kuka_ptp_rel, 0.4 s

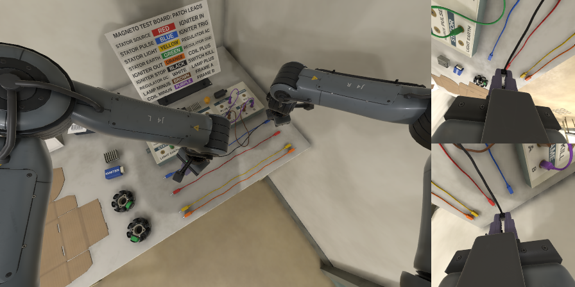R joints 99 31 -118 89 -72 -14 51, 583 -274 128, 26 -28 -92, 96 16 23, 11. L joints 109 0 -127 104 -71 19 141, 389 93 127, -8 35 -93, -71 -68 -19, 11. Torso joints 426. Base. Head -3 66. Camera 219 -3 736, 40 -2 -92, -5 -100 0

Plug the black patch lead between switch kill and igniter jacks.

R: PTP_REL {A1 -0.69, A2 2.14, A3 6.55, A4 -6.51, A5 4.51, A6 7.40, A7 1.86}
R: GRIP(0.0)
L: PTP_REL {A1 2.22, A2 3.47, A3 2.77, A4 -2.64, A5 1.79, A6 -6.85, A7 5.56}
L: GRIP(0.0)
